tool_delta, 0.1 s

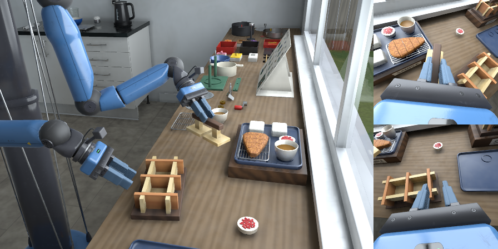R -175 543 784, 80 60 -7, -8 0 -100, 35. L 54 503 1081, 51 60 -62, -78 1 -63, 21. Base. Camera 682, -1 44 90, 100 3 0

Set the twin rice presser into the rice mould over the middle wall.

R500500500 L506555512483500512492 B500500500
